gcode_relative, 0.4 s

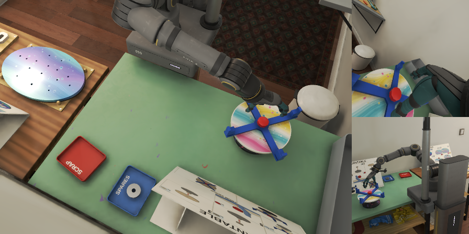R 279 461 169, -4 13 -99, -30 94 14, 81, tips 13 -10 103, 18 89 104, 3 90 105. Base. Camera 759 361 851, -44 -18 -88, -42 91 3

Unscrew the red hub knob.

G91 G1 X-0.5 Y1.3 Z-5.3 A-1.0 B0.6 C-18.5 S56.6
M100 (thumb) 0.2 17.1 1.1
M100 (index) -0.2 -17.0 1.2
M100 (middle) 0.1 -17.3 0.0
